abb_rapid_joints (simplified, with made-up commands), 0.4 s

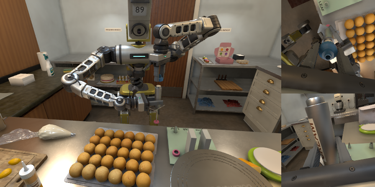R joints 68 35 -98 103 9 27 -125, 369 91 189, -9 100 0, 100 9 0, 33. L joints 131 28 -108 106 -55 84 -62, 371 82 317, 0 0 -100, 74 -68 0, 39. Torso joints 437. Base. Camera 1041 -57 560, -90 6 -44, 7 100 0
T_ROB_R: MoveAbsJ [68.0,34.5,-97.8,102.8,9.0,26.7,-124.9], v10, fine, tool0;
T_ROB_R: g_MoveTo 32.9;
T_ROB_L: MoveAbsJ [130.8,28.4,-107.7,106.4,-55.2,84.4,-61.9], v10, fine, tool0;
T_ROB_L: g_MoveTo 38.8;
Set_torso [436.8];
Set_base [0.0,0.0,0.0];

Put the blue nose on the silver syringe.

T_ROB_R: MoveAbsJ [67.9,34.5,-97.7,102.8,9.0,26.7,-125.0], v10, fine, tool0;
T_ROB_R: g_MoveTo 0.0;
T_ROB_L: MoveAbsJ [128.6,28.5,-109.7,109.2,-58.1,80.5,-60.4], v80, fine, tool0;
T_ROB_L: g_MoveTo 0.0;
